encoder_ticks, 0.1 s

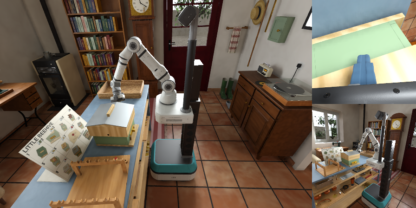R joints 1 33 121 51 54 -124, 466 133 949, -19 63 -76, -96 3 26, 0. Torso joints 545. Base. Camera 106 1107 1647, 5 -83 -55, -100 -3 -4
2059,2419,3422,2623,2662,633,0,545,0,0,2048

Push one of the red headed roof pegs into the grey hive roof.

2066,2419,3422,2618,2665,631,0,545,0,0,2048
